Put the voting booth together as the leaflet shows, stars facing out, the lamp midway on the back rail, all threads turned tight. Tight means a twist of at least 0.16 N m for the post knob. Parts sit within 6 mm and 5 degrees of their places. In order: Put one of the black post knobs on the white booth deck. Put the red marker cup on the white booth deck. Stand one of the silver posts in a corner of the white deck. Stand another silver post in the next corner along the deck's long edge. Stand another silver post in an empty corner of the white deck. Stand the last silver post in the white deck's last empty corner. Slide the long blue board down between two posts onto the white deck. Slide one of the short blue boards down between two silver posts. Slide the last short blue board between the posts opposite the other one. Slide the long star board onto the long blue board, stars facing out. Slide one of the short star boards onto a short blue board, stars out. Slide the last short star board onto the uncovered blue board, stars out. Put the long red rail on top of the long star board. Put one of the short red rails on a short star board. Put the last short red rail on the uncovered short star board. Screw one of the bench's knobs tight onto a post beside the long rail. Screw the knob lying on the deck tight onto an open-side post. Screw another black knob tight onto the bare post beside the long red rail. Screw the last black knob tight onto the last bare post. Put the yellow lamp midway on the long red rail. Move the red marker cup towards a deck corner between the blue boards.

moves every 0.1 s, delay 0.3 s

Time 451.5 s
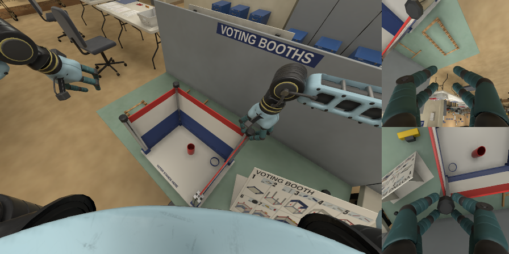C556 R563605315500600500441500581019t519483631i519518631m481518631r481482631e624547269 L414576347496585553402505483028t518522631i519478632m481478631r481522631e380550254

R500500499500502500500t500502499i500496498m500496498r500505498
R500500499500505500500t500506497i500489495m500488495r500512495
R500500499500521500500t500508496i500486494m500485493r500516493e499496501
R500499499500540500500m500486494r500514494
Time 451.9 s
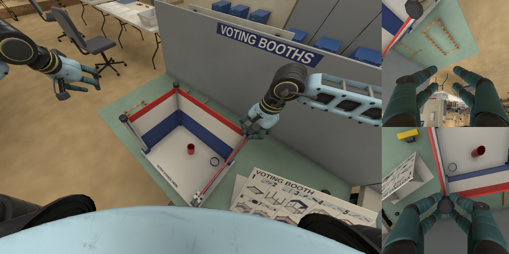C556 R563605315500600500442500582012t519487632i519515632m481515632r481486632e624547269 L414576347496585553402505483028t518522631i519478632m481478631r481522631e380550254

R500499499500557500500t500508497
R500499499500566500500i500487495m500486495r500514494
R501499499501569500500t499509496i500485494m500484494r500516493
R501499499501570500500t499510496i500483493m500482493r500518492
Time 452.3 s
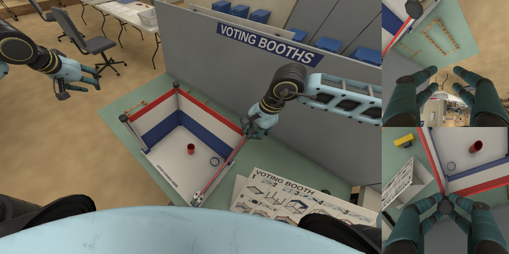C556 R563605315500600500458500591008t519488630i519513630m481513630r481488631e624546269 L414576347496585553402505483028t518522631i519478632m481478631r481522631e380550254

R501499498501571500500t499511495i500483492m500482492r500519491e500498500
R500499498500571500500
R500499498500571500500
R500499499500571500500
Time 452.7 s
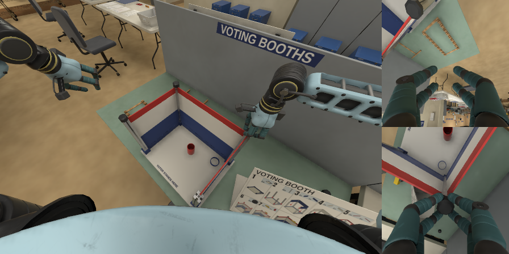C557 R563605315500600500530500595007t519489630i519512630m481512631r481488631e624546269 L414576347496585553402505483028t518522631i519478632m481478631r481522631e380550254

R500499499501571500500e500498500
R501499499501571500500
R501499499501571500500
R501499498500571500500
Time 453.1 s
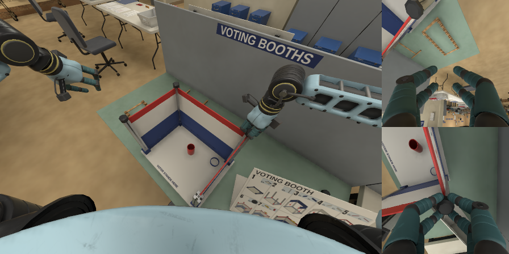C556 R563606315500600499589500546006t519489630i519512630m481512631r481488631e624547269 L414577347496585553402505483028t518522631i519478632m481478631r481522631e380550253

R500499498500571500500e499497501
R500499499500571500500
R500499499500571500500
R500499499500571500500
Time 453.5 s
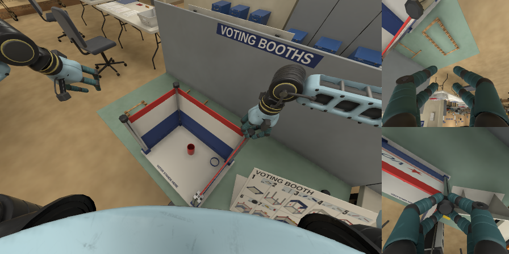C556 R563606315500600500595500470006t519489630i519512630m481512631r481488631e624547269 L414577347496585553402505483028t518522631i519478632m481478631r481522631e380550253

R500499499500571500500
R501499499500570500500e499498501
R501499499500570500500
R501499498500571500500
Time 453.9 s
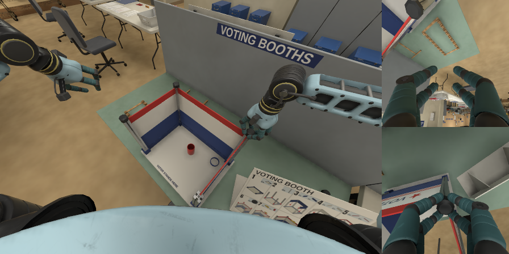C556 R563606315500600500546500411006t519489630i519512630m481512631r481488631e624546269 L414577347496585553402505483028t518522631i519478632m481478631r481522631e380550253

R500499498500571500500
R500499498500571500500e499498501
R500499499500571500500
R500499499500571500500
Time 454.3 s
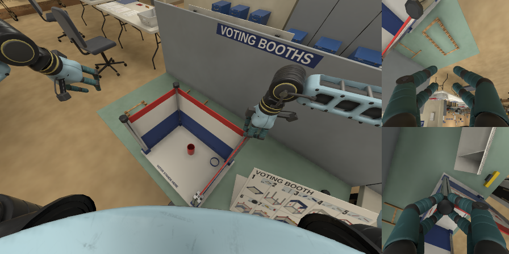C556 R563606315500600500470500405006t519489630i519512630m481512631r481488631e624546269 L414577347496585553402505483028t518522631i519478632m481478631r481522631e380550253

R500499499500571500500
R500499499500567500500e499496501
R501499499500549500500
R501499498500528500500m500482491
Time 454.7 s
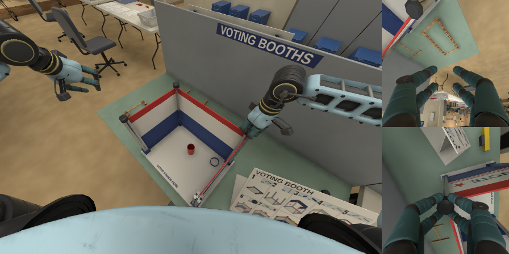C556 R563606315500600500416500446006t519489630i519512630m481512631r481488631e624546269 L414577347496585553402505483028t518522631i519478632m481478631r481522631e380550253

hold
hold
R500499499
hold
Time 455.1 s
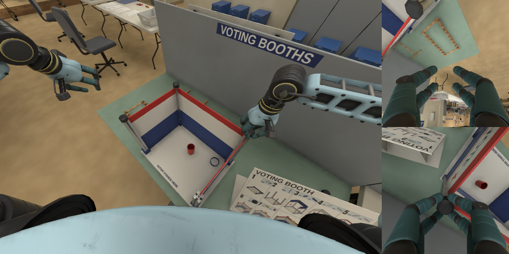C556 R563606315500600500401500510006t519489630i519512630m481512631r481488631e624545269 L414576347496585553402505483028t518522631i519478632m481478631r481522631e380550254

Rt500505498i500491496m500491496r500510496
Rt500499500i500501500m500501500r500501500
Rt500498500i500502500m500502500r500498500
Rt500496500i500504500m500504500r500496500
R500499499499488501500t499493500i500506500m500506500r500493500
R500499499499468501500t499492501i500507501m500507500r500492500
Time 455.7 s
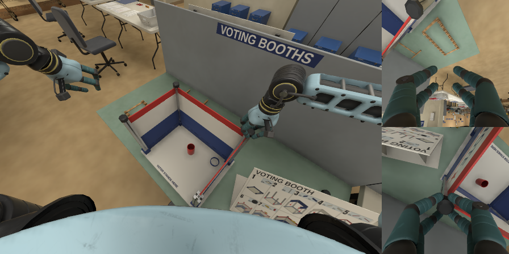C556 R563606315500600500401500515008t519489630i519513630m481513631r481488631e624544269 L414576347496585553402505483028t518522631i519478632m481478631r481522631e380550254

R501500499500448500500i500507501r500493500
R501500499500436500500t500498501i500503501m500502500r500497500
R501500499500431500500
R500499499500430500500i500499500r500501500e500501501
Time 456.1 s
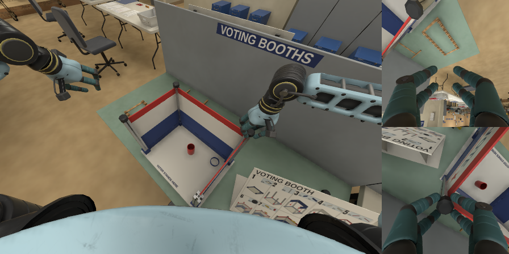C556 R563606315500600500400500510018t519483630i519517630m481518631r481483631e624545269 L414576347496585553402505483028t518522631i519478632m481478631r481522631e380550254

R500500499500429500500
R500500499501429500500
R501500499500429500500e500498500
R501499499500429501500
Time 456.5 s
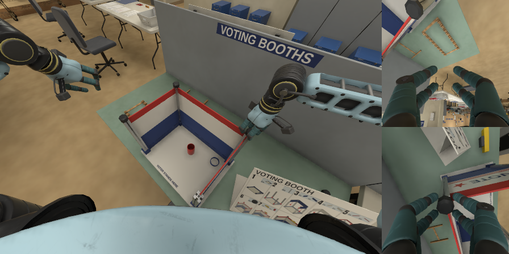C556 R563606315500600499423499437025t519480631i519521631m481521631r481478631e624546269 L414576347496585553402505483028t518522631i519478632m481478631r481522631e380550254

R501499499500430500500
R500499499501430501500
R500500499501430500500
R501500498501429500500
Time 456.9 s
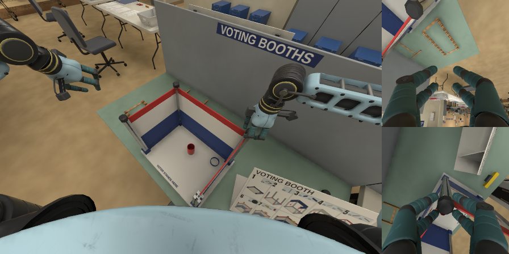C556 R563606315500600499490499400025t519480631i519521631m481521631r481479631e624545269 L414576347496585553402505483028t518522631i519478632m481478631r481522631e380550254

R501500498500429500500e499498501
R501499498500429500500
R500499499500429501500
R500500499500429501500
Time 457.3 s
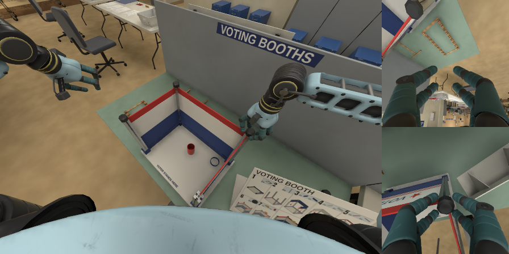C556 R563605315500600500555500417025t519480631i519521631m481521631r481479631e624546269 L414576347496585553402505483028t518522631i519478632m481478631r481522631e380550254

R501500499500430501500
R501500499500430500500
R501499499501430500500e500499500
R500500499501429500500
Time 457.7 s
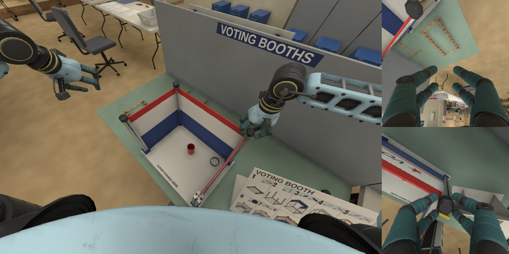C556 R563605315500600499600500490025t519480631i519521631m481521631r481479631e624546269 L414576347496585553402505483028t518522631i519478632m481478631r481522631e380550254

R500500499500429501500
R500500499500429500500
R501500499500429500500
R501499499500429500500e500498500
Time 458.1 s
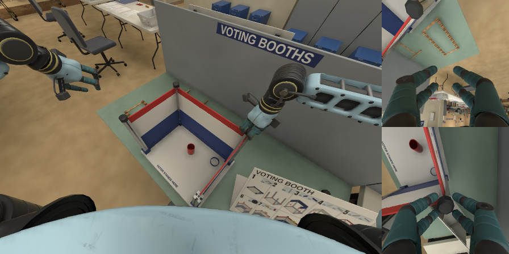C556 R563606315500600500577500563025t519480631i519521631m481521631r481479631e624546269 L414576347496585553402505483028t518522631i519478632m481478631r481522631e380550254

R501499499500430500500
R500499499500430500500
R500500498500441500500
R500500499500462500500
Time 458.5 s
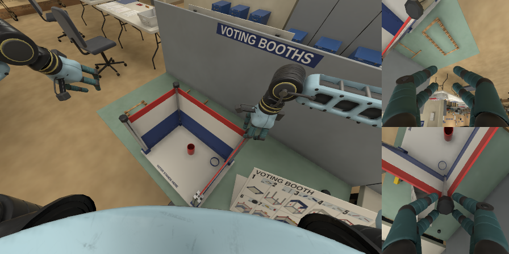C556 R563606315500600500510500600025t519480631i519521631m481521631r481479631e624547269 L414577347496585553402505483028t518522631i519478632m481478631r481522631e380550254

hold
R501500499500494500500
hold
hold
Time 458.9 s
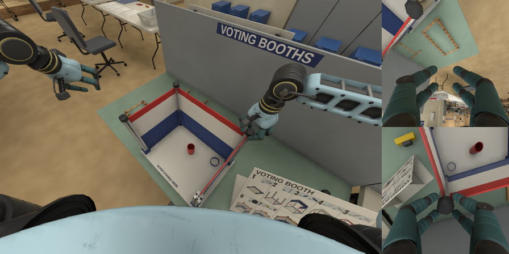C556 R563605315500600500449500586025t519480631i519521631m481521631r481479631e624547269 L414576347496585553402505483028t518522631i519478632m481478631r481522631e380550254

hold
R500499499t500506500i500495500m500495500r500505500
R500499499500501500500
Rt500506500i500495500r500505500
R500500498500502500500t500506500i500495500m500495500r500505500
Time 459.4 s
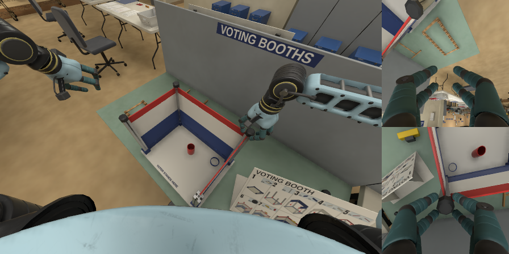C556 R563606315500600500441500581025t519480631i519521631m481521631r481479631e624547269 L414576347496585553402505483028t518522631i519478632m481478631r481522631e380550254

Rt500506500i500495500m500495500r500505500
Rt500500499i500494500m500500501r500505500
R501500499500501501500t500504498i500495498m500496498r500504498
R501500499500505501500t500508496i500489495m500488495r500511495
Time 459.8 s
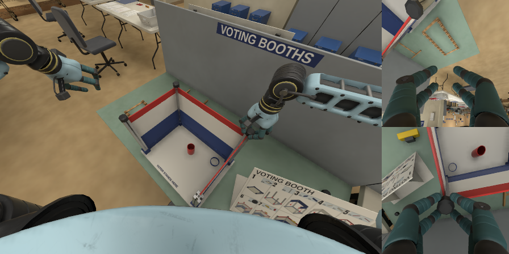C556 R563605315500600500442500581013t519486632i519516631m481516631r481484631e624547269 L414576347496585553402505483028t518522631i519478632m481478631r481522631e380550254

R501500499500521500500t500513494i500482491m500481491r500518491
R500499499500540500500t500513494i500481490m500481491r500519491
R500499499500557500500i500483491e499496501
R500498499500566500500r500517492
